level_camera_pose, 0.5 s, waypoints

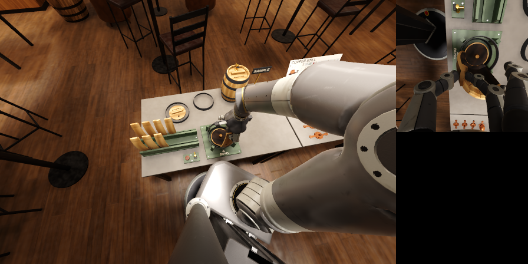R 172 643 290, 0 100 -1, -17 1 99, 9, tips 0 -18 175, 30 101 174, 0 14 177, -30 104 173. Base. Camera 917, 0 91 42, 100 0 0
R543661323500600499483501599009t500500500i500500500m500500500r500500500 B500500500

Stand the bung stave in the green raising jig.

R543665323500600500483500599000t500504499m500494498r500501500
